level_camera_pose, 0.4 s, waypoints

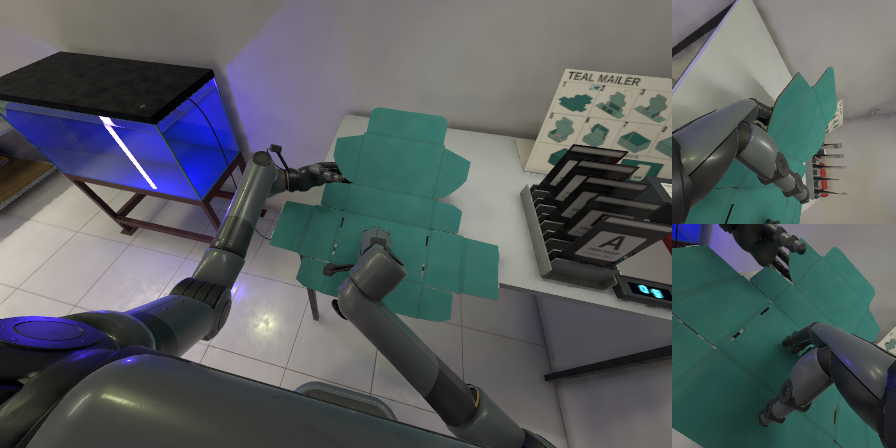R 80 570 330, 3 99 12, 17 -12 98, 96, tips 17 -12 122, 29 106 124, 6 103 124, -18 107 121. L 28 476 541, 93 -16 -32, -36 -45 -82, 96, tips 17 13 122, 29 -107 123, 6 -107 125, -18 -107 121. Base. Camera 1369, 0 79 61, 100 0 0
R520642333503599512517488598096t500500500i500500500m500500500r500500500 L507619385593484468464455418096t500500500i500500500m500500500r500500500 B500500500

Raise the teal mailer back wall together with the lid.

R519644334502600501516499599096m500507501 L507618385593483467463457418096i500501501
